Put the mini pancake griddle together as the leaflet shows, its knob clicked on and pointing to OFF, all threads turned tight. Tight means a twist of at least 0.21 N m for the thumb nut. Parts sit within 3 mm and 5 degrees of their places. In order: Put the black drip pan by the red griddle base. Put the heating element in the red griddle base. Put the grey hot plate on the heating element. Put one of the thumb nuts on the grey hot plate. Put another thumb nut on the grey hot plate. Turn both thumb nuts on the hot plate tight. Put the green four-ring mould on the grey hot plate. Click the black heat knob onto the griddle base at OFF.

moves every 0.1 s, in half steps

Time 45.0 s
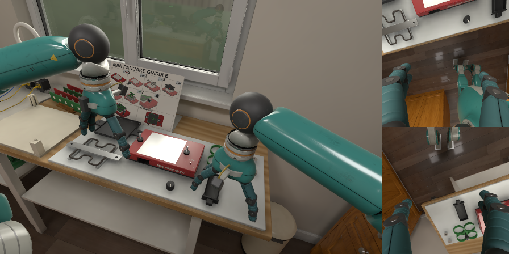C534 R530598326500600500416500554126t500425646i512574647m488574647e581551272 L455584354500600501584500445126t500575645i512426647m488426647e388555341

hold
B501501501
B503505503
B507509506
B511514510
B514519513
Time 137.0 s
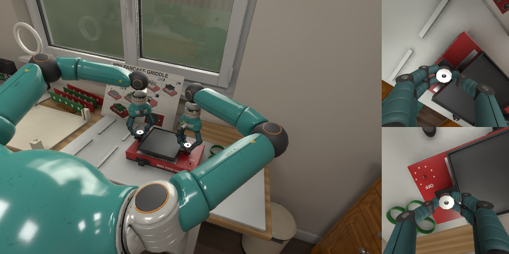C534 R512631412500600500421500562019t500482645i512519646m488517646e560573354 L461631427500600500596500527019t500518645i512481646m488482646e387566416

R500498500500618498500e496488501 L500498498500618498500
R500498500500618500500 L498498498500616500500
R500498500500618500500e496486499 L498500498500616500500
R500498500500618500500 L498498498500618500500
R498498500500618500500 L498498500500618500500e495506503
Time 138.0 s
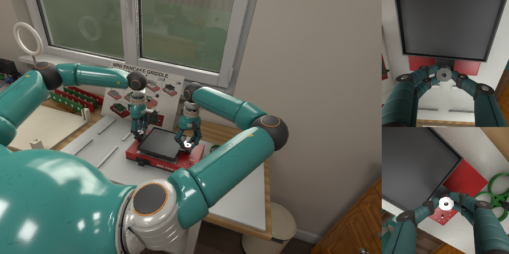C534 R511631413500600500592500539018t500482645i512514645m488520647e558568354 L460631427500600500468500405018t500518645i512481646m488484646e386573418

R501500496500530500500i500489496m500479492 L502498500500544500500i500516494m500513495
hold
hold
R503498496498502500500t500516493i500492497m500483494 Lt500485494i500513496m500509497
Rt500505498i500497499m500494498 Lt500495498i500504499m500503499
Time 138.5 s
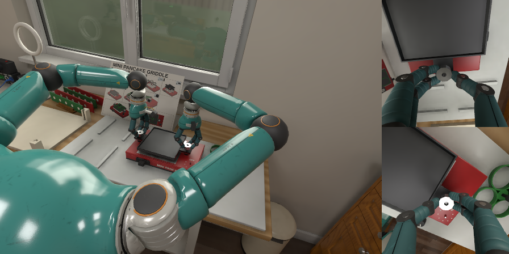C534 R511631413500600500595500532018t500482645i512514646m488520647e558568354 L460631427500600500459500409019t500518645i512480646m488485646e386574418

Rt500499500i500501500m500501500 Lt500501500i500499500m500499500
Rt500498500i500502500m500502500 Lt500502500i500498500m500498500
Rt500497500i500503500m500503500 Lt500502500i500497500m500496500
Rt500497500i500504500m500504500 Lt500503500i500496500m500495500
Rt500494500i500509500m500505500 Lt500513500i500488500m500484500
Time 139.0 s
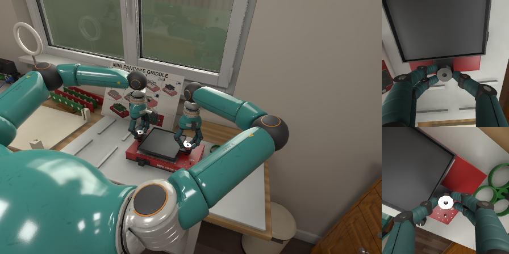C534 R511630413500600500595500532027t500477646i512519646m488524647e558568354 L460630427500600500458500409028t500523645i512476646m488479646e386574418

Ri500510500 Lt500518500i500484501m500477500
Rm500501499 Lt500514500i500488500m500482500
Rt500499500i500502501 Lm500492500
Lm500499500
Ri500499500 Lm500501500
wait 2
R500498500 L500498500
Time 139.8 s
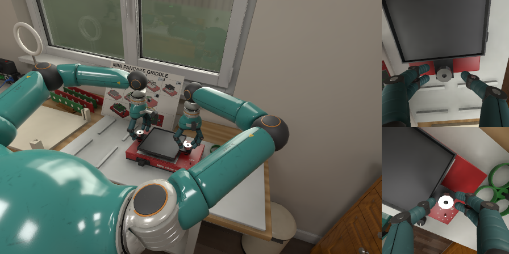C534 R511631413500600499595500532036t500473646i512526646m488526646e558568354 L460630427500600500458500409060t500539645i512462646m488461646e386574418

R500492500 L500492500
R502486500 L498484500
R510476501 L488476500
R522468503 L474470500
R541468508 L454466500
